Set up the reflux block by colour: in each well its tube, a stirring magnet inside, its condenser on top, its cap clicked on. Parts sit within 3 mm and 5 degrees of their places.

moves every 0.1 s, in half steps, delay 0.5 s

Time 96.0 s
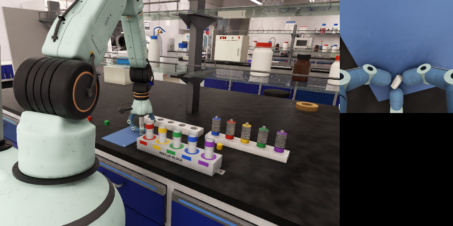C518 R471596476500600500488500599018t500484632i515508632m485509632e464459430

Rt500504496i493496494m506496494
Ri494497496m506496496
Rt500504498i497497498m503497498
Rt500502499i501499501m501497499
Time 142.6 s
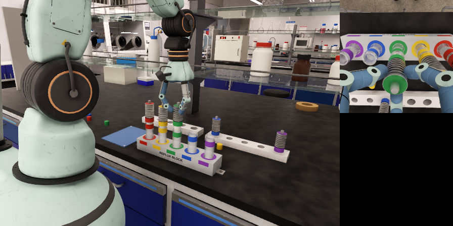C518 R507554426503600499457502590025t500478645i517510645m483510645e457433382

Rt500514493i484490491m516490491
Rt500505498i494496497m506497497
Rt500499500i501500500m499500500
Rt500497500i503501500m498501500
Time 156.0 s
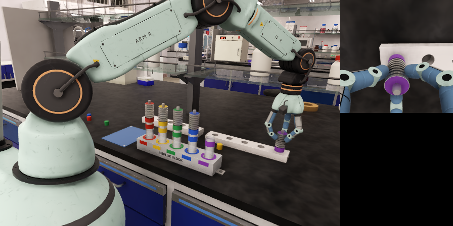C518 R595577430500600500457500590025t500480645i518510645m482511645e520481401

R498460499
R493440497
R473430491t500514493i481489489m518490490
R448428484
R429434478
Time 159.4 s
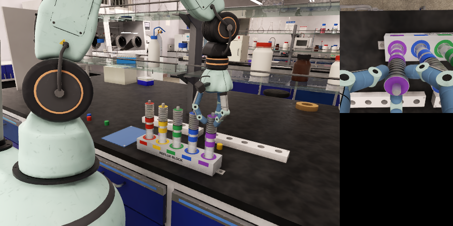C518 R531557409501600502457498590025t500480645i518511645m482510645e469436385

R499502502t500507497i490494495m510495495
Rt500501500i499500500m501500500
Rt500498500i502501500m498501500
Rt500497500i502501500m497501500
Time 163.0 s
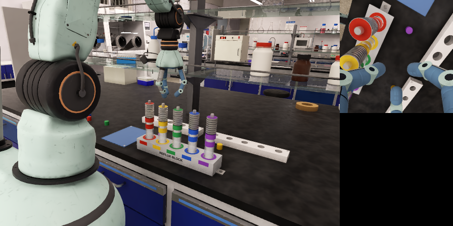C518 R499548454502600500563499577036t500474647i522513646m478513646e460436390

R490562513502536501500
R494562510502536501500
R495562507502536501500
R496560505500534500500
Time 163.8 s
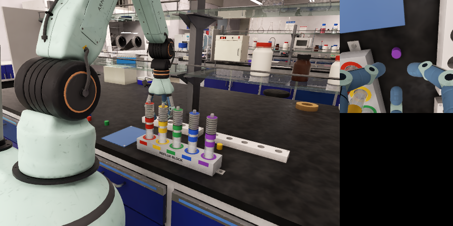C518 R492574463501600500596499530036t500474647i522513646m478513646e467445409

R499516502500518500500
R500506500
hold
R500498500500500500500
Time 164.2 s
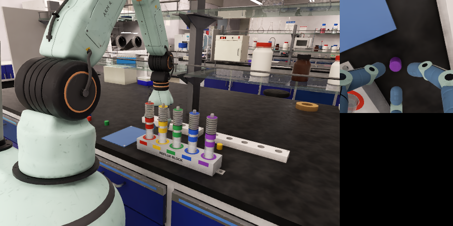C518 R491584464500600500600500504036t500474647i522513646m478513646e471450416

hold
R500500500
R499506497
R499510497
R500512500
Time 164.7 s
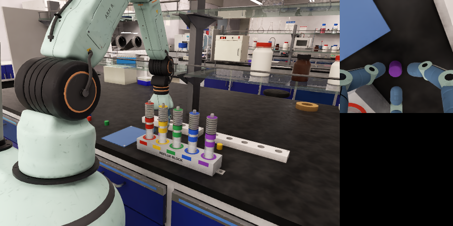C518 R491587464500600500600500493036t500474647i522513646m478513646e472452419

R500514500t500505500i496497500m504498500
R500514500
R500514500t500505500m504498500
Rt500503499i497498499m503498499
R500502500t500507498i492496497m508495497
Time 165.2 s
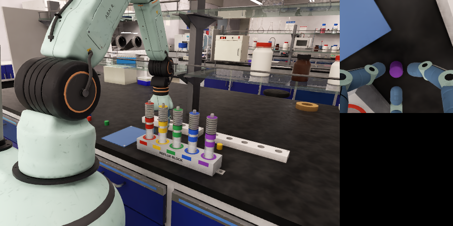C518 R491588464500600500600500492036t500474647i522513646m478513646e472453419

Rt500503499i497498499m503498499
Rt500508496i490494495m510494495
Rt500501500i499499500m501499500
Rt500509496i489494494m511494494
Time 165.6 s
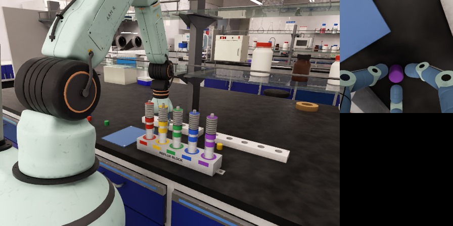C518 R491591464500600500600500492027t500479647i519511646m481511646e473454421

Rt500516492i480489488m520489488
Rt500519489i477487484m523487484
hold
Rt500518490
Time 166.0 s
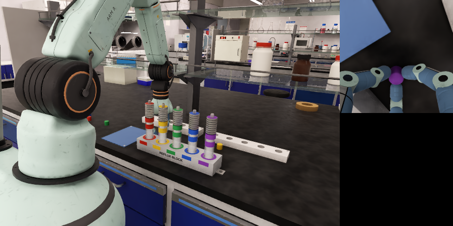C518 R491592464500600500600500492017t500483645i514508645m486508645e473455421

hold
hold
R500484500
R501462498
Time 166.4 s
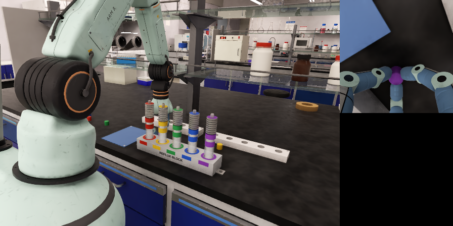C518 R491592464500600500600500493014t500485645i513507644m488507644e473455421

R505438493
R510420487
R516412476
R525410465
R533416455
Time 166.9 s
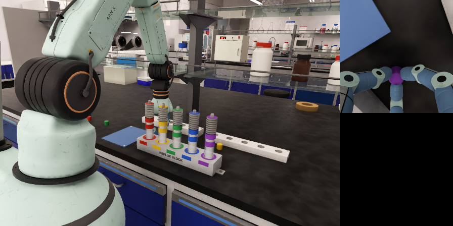C518 R491590464500600500600500492014t500485645i513508644m488508644e472454420

R540426449
R545434441
R548444435
R551452432
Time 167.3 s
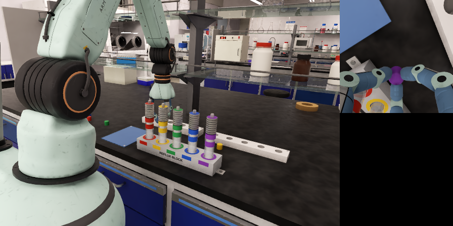C518 R493574461500600500600500492014t500485645i513508644m488508644e468445409

R554458429
R557462428
R558466426
R559470422i479487485m521486485
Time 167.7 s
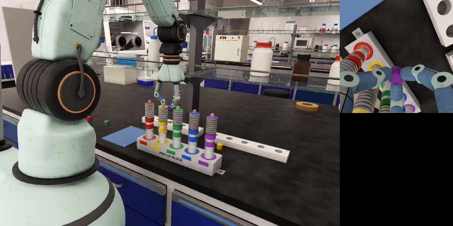C518 R502557449500600500600500492014t500485645i513508644m488508644e464437394

R558476424
R559484427
R553496433
R538512453
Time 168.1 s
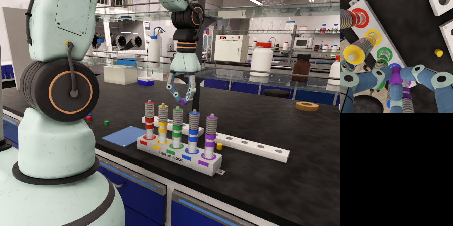C518 R513547433500600500600500492014t500485645i513508644m488508644e460434385

R520522478
R507516492
hold
hold
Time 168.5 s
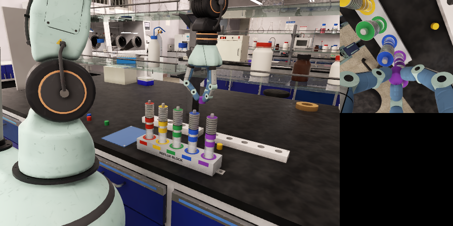C518 R526541416499600500600501492014t500485645i513507644m488507644e459434382

hold
R501508498
R500514496
R499514497
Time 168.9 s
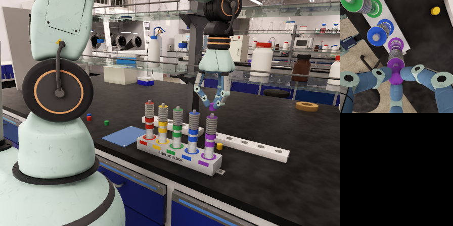C518 R531544410500600500600500492014t500485645i513507644m488507644e463434382

R500510500
R500510500
R500510500
R500506500
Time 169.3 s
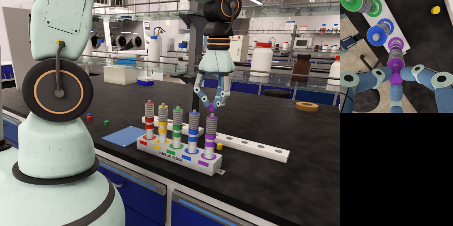C518 R531545409500600500600500492014t500485645i513507644m488507644e463434382

hold
hold
R500508500
R500516500
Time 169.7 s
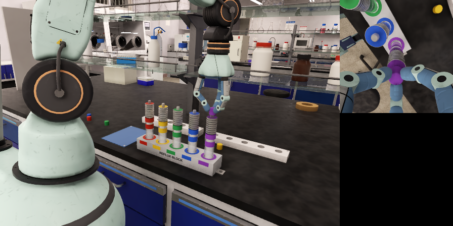C518 R531547409500600500600500492014t500485645i513507644m488507644e464435383

R500518500
R500518500
R501518498
R501518498
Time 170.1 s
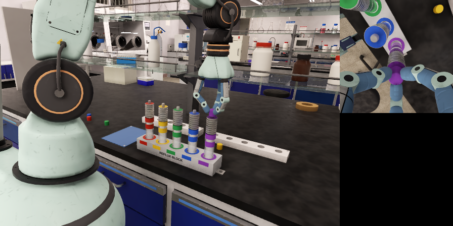C518 R531548409500600500600500492014t500485645i513507644m488507644e465435383

R500508500
R500498500
R500498500
hold
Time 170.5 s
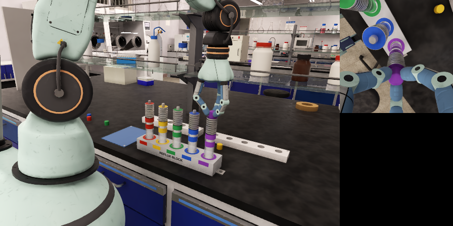C518 R531550409500600500600500492013t500485645i512507644m488507644e466435384

Ri478487485m522488485
hold
Rt500514493i483490490m517490490
Rt500505498i494496497m506496497
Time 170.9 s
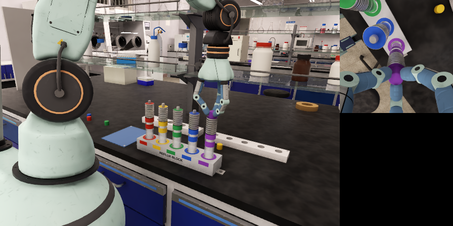C518 R531549409500600500600500492014t500485645i512507644m488507644e465435383

Rt500499500i501500500m499500500
Rt500497500i502501500m497501500
Rt500497500i502501500
hold
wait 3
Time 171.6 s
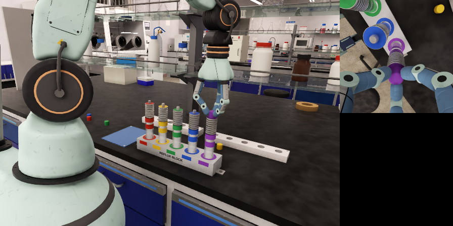C518 R531549409500600500600500492016t500484645i514508645m487508645e465435383

hold
R500482500t500496501i504502501m496503501
R494462504t500495501i505503501m494503501
R475452518500496500500t500495501i506503502m494504502
R455450536500492500500t500496500
R435466554502488501500t500498501i503502501
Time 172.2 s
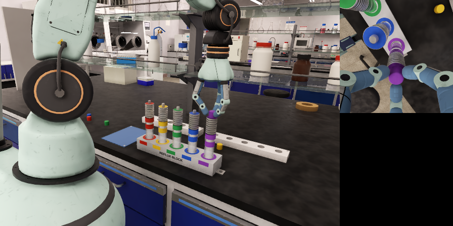C518 R531549409500600500600500492021t500481645i516509645m485509644e465435383

R423486564502486501500
R417502568499486502500
R416512570499486502500
R418518570502484501500m499500500
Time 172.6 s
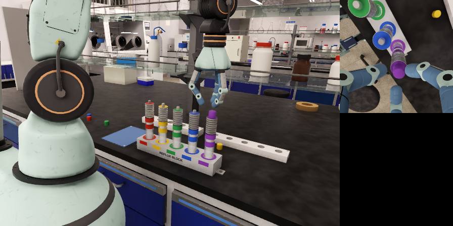C518 R529542411500600500600500494030t500477646i520511646m480511645e460434381

R419520569502484501500
R417524568501482503500
R417528568501482503500
R418530570501480503500
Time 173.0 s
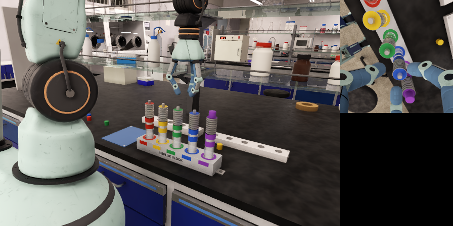C518 R511538426501600499600500505035t500474647i522513647m478513646e453432378

R416530570501480503500
R417532568501480503500
R419534567502480501500
R418536570502478501500
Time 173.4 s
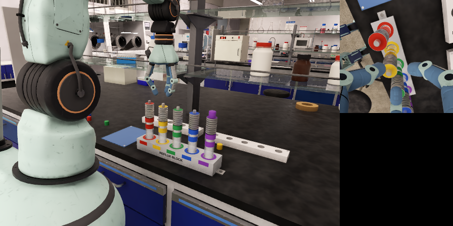C518 R493543442501600499598499518036t500474647i523513647m478513646e453432379

R419536569501478503500
R419536567501480503500
R420536569501480503500
R420536569501478503500
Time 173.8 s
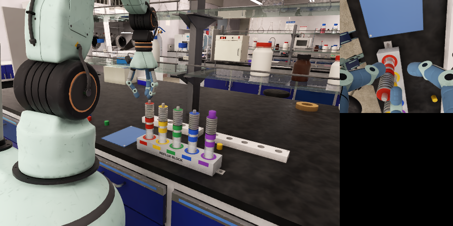C518 R475549457501600499595500532036t500474647i523513647m477513646e456434388

R421536568502478501500
R419538569502478501500
R419536567502480501500
R419538567501480503500
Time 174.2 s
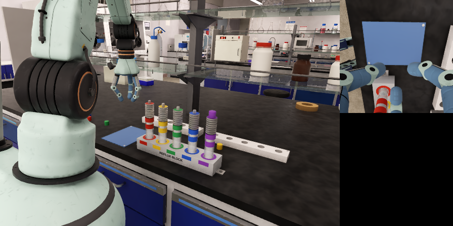C518 R457557472501600499588500547036t500474647i523513647m477513646e455439402

R421538568501482503500
R419538567502482501500
R419538567502482501500
R421540568502484501500
